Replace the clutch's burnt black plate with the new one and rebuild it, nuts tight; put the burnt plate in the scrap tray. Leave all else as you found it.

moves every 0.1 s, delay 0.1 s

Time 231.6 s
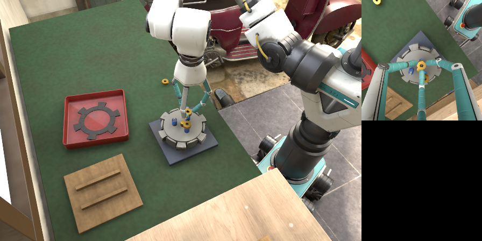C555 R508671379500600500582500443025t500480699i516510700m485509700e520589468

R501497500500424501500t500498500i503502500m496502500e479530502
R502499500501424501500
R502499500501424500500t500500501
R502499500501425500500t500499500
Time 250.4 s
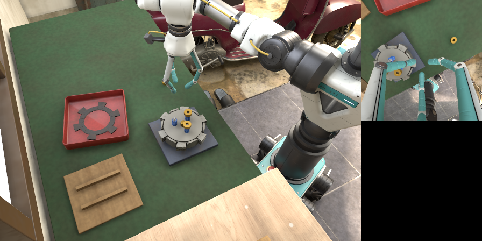C555 R501666401500600500556500583035t500476700i521512699m479512699e510632481

R498498508500491500500e506504507
R498499508501491500500e508500509
R498499507500491501500
R498498508500491501500
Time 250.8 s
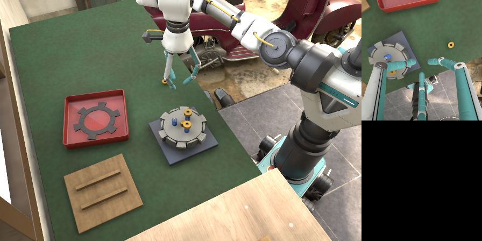C555 R500666404500600500547500588035t500476700i521512699m479512699e513632483

R498497508500491501500
R498498509500491500500
R498498508500491500500
R497498512500488500500
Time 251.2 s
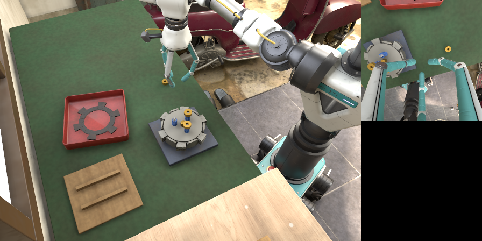C555 R499666407500600500537500593035t500476700i521512699m479512699e518628487

R493498526500474500500
R487499541500459500500
R484504549500446500500
R484512549500440501500
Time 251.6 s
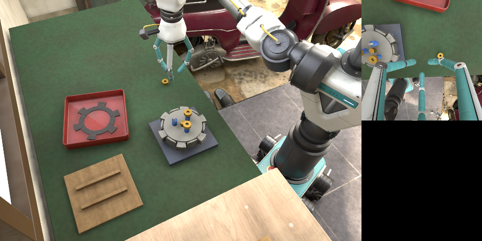C555 R495666419500600500497500600035t500476700i521512699m479512699e530623496

R486523542500435501500
R489536534500432501500
R493543523501434501500
R497544512501444501500
